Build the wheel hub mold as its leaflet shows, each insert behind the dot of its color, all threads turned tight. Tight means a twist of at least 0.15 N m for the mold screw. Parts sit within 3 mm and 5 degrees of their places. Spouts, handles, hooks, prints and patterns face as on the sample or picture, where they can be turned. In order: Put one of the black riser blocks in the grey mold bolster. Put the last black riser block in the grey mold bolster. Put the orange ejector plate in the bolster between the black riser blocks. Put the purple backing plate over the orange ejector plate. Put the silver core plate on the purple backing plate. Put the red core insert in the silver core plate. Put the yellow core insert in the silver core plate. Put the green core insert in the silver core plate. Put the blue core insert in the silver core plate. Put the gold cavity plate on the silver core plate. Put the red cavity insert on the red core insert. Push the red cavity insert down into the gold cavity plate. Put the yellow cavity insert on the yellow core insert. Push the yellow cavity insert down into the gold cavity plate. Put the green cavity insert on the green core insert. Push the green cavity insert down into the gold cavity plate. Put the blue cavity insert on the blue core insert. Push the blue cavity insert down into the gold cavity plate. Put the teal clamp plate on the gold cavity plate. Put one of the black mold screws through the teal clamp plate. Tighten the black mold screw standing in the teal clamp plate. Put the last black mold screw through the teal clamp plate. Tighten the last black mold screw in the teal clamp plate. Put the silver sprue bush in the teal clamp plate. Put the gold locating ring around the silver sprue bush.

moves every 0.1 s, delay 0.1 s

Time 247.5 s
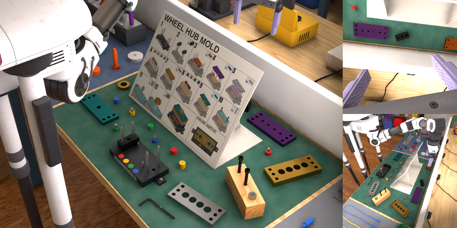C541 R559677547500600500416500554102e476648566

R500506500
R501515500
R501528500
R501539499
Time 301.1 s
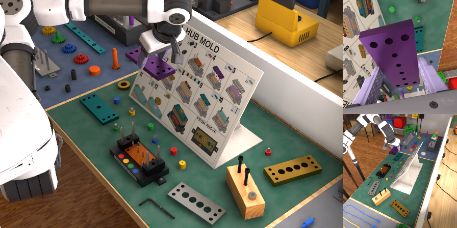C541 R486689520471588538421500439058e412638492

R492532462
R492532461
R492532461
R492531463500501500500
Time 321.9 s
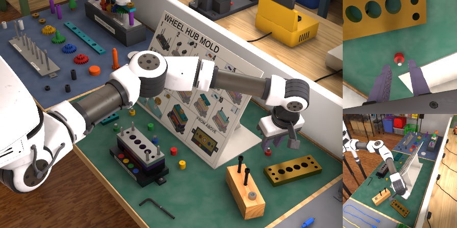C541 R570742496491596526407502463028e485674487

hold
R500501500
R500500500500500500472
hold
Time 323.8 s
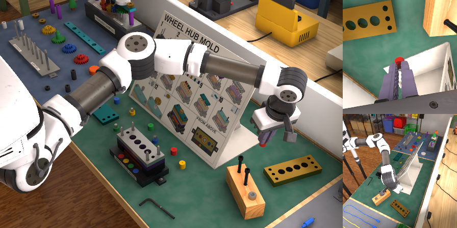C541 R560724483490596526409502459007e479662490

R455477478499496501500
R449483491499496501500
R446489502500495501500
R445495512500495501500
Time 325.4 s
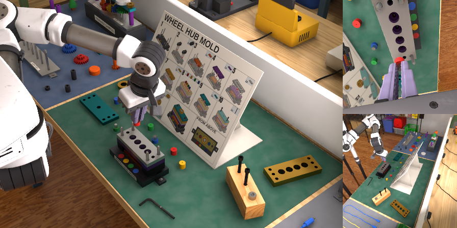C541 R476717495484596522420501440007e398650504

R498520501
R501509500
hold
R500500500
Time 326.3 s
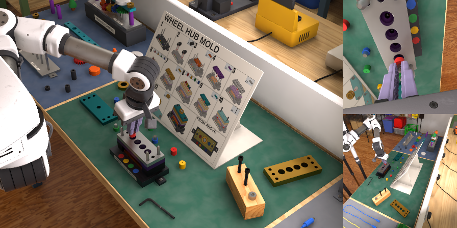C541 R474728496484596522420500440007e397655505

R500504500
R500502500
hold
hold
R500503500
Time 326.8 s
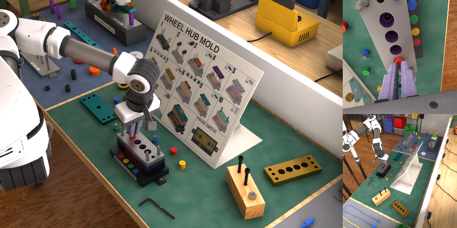C541 R474729496484596522420500440007e397656506

R500505500
R500506500
R500506500
hold
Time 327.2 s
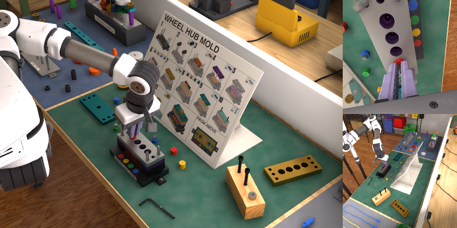C541 R474730496484596522420501440007e397657506

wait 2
R500504500
R500506500
R500507500
R500507500
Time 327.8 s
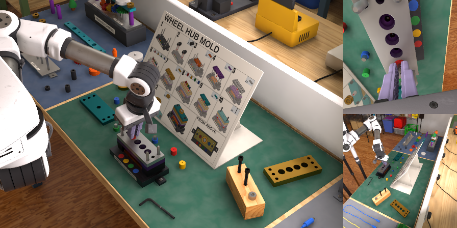C541 R474731496484596522420500440007e398657506

R500506500
hold
hold
R500503500
R500500500499500500513
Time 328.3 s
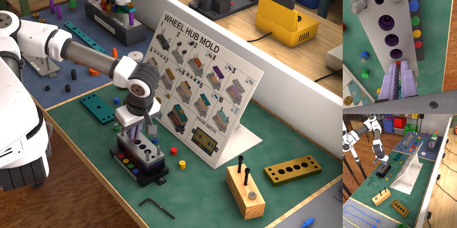C541 R474732496484596523420501440006e398657506

R500499500
hold
hold
hold
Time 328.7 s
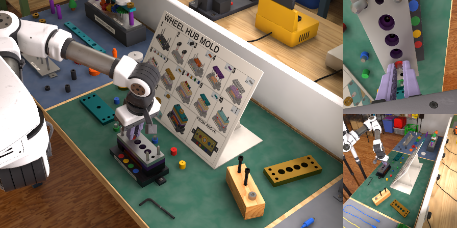C541 R474732496484596522420500440018e398657506

hold
R500499500
R500494500
R500486500500500500509
R500474500499500499500
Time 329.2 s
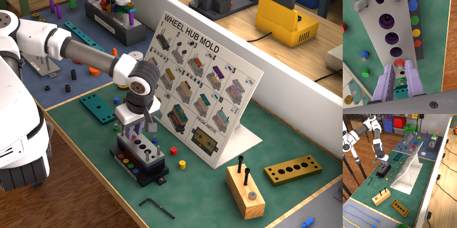C541 R474730496484596522420500440019e397657506

R499465504498500498500
R498470520496500497500
R497482538494500496500
R496495549493500496500
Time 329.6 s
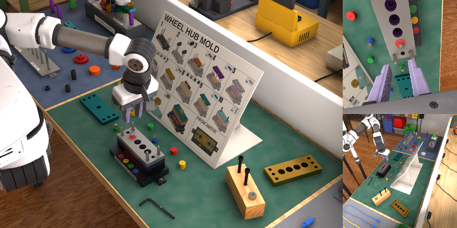C541 R473718502487598518420500440028e393653503

R496503552494500496500
R496510551494500496500
R496517549494500495500
R496526546495500495500
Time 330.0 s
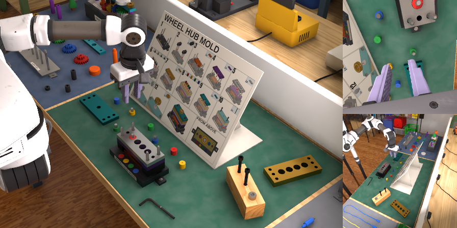C541 R472719523493599508420499440028e387660503

R497532542495500496500
R498535535496500496500
R499534527498500497500
R499527516500500498500
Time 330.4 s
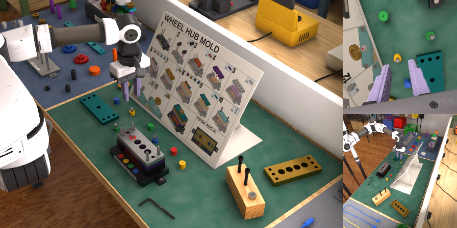C541 R470732540499600501420500440028e387671505

R500518506
R500509501
hold
hold
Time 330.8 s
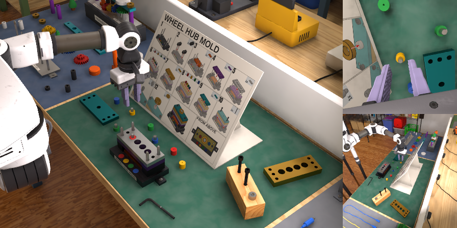C541 R470739543501600501420501440028e387676506

hold
R500503500
R499507499
R499513499
R499515499
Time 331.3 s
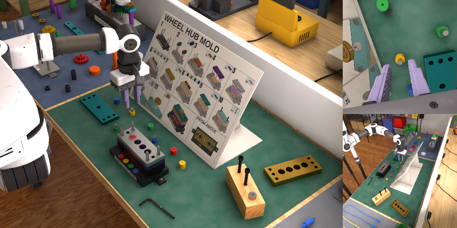C541 R470741543500600501420501440028e387676506

R500514499
R500510500
R500505500
hold
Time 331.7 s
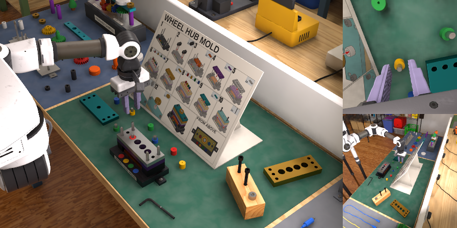C541 R470746543501600501420501440028e387679506

hold
R500500500500500500472
hold
hold
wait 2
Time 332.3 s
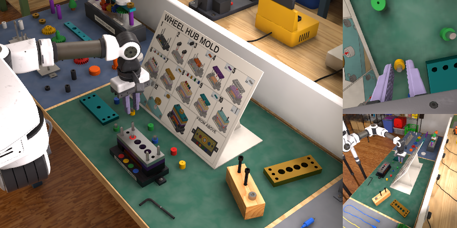C541 R470746543501600501420501440014e387679506

hold
hold
hold
R500493500
R500484499
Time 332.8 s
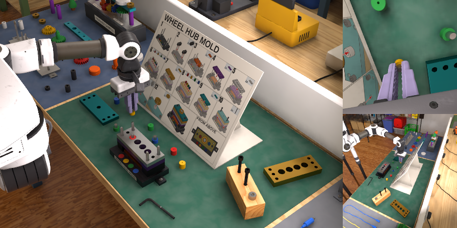C541 R470746543501600501420501440008e387679506

R501472493
R503464483e496485497
R504464469
R506469457
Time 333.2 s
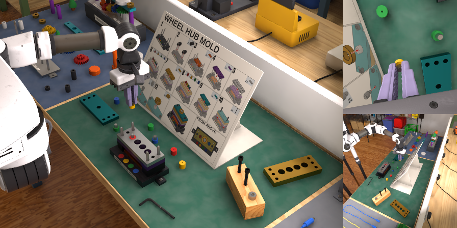C541 R470736539501600501420501440008e386674505

R506471452
R507472450
R507473450499500501500
R507476449
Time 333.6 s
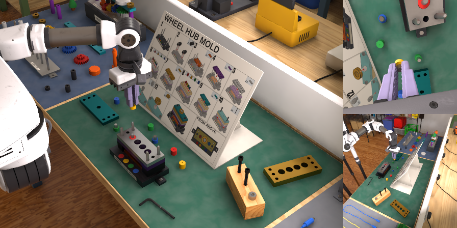C541 R473723520501600502420502440008e383667503

R508483447
R508493448
R507513460
R505529476
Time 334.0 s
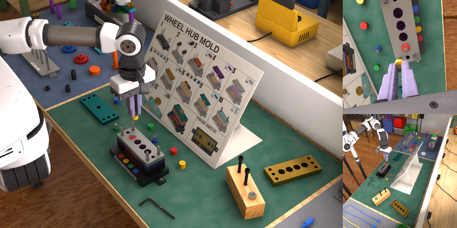C541 R476716498500600501420501440008e386660503

R502530490
R501521497
R500510499500500499500
hold
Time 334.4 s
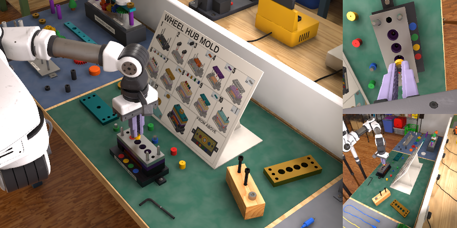C541 R477727491500600500420500440008e388664504

hold
hold
R500504501
R500507501
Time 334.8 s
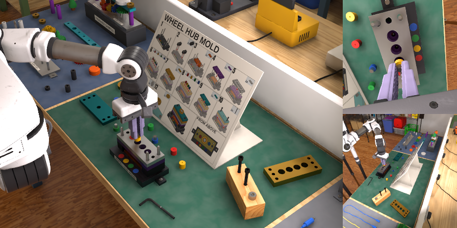C541 R477727491501600500420501440008e387665504

R500507500
R500505500
hold
hold
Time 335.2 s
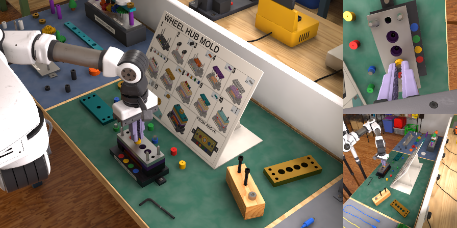C541 R477730492501600500420501440008e387666505

hold
R500503500
R500505500
R500507500
R500509500
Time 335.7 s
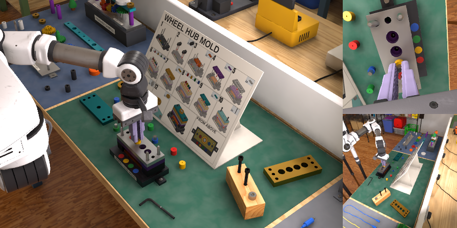C541 R477731492501600501420501440008e387667505

R500510500
R500510500
hold
hold
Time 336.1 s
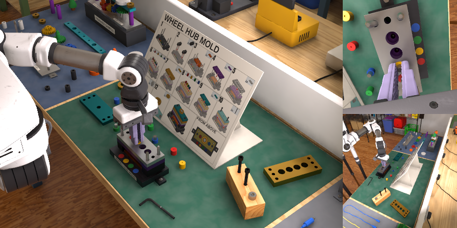C541 R477733492501600501420501440008e388668505

R500503500
R500500500500500500513
hold
hold
hold
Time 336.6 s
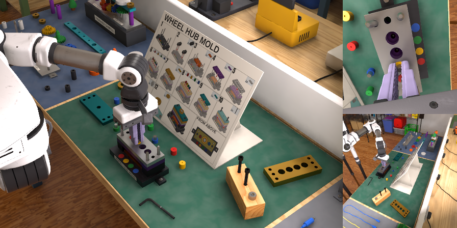C541 R477733492501600501420501440008e387667505

hold
hold
R500499499
R500493500
R499485500500500501507
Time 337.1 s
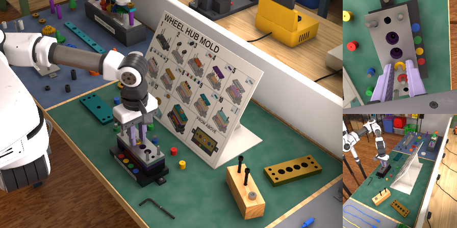C541 R477733492501600501420501440021e387667505

R499472501
R498463504
R490469519499500500500
R481482535
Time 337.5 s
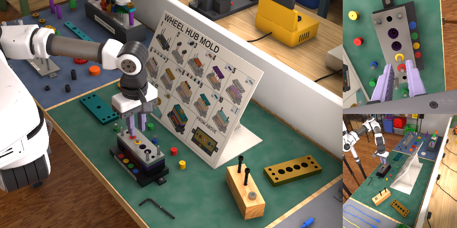C541 R477722492500600501420501440021e387662503

R476498545
R475511546
R477524542
R480533537
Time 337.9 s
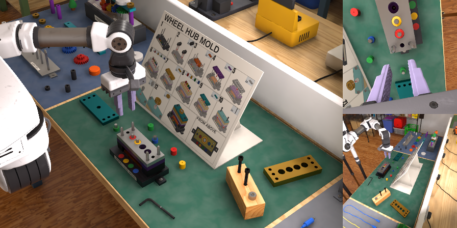C541 R468719509500600500420500440028e378664499

R484538530
R488538523
R494530513501500499500
R498519505
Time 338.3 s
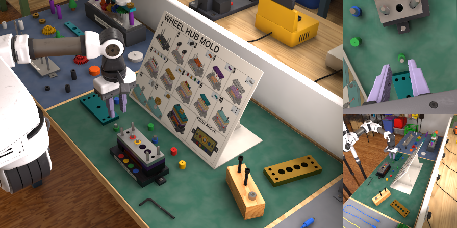C541 R461734522500600500420500440028e373673498

R500509500
hold
R500500500
hold
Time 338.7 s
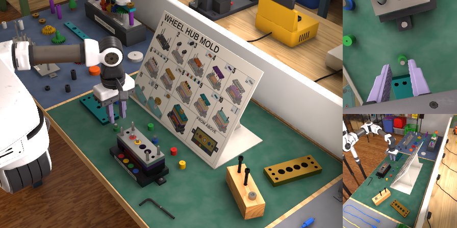C541 R460739524501600501420501440028e373676498

R500500500
R499503500
R497507500
R496512500
R497515500
R499514500
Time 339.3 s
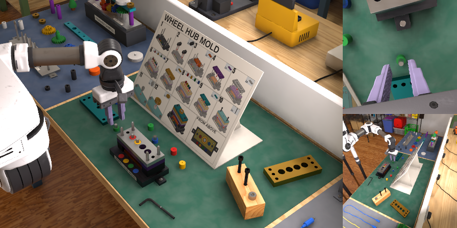C541 R459743524501600501420501440028e372678498

R500510500
hold
R500501500
R500500500500500500472
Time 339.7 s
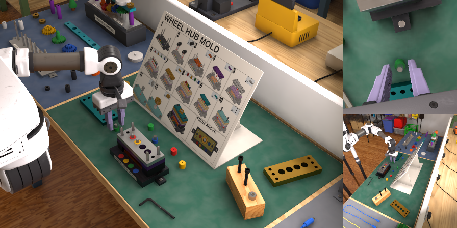C541 R459747524501600501420501440028e372679498

hold
hold
hold
hold
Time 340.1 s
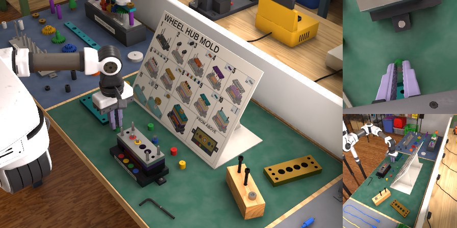C541 R459747524501600500420501440009e372679498

hold
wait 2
R500494500
R500486499
R502474496
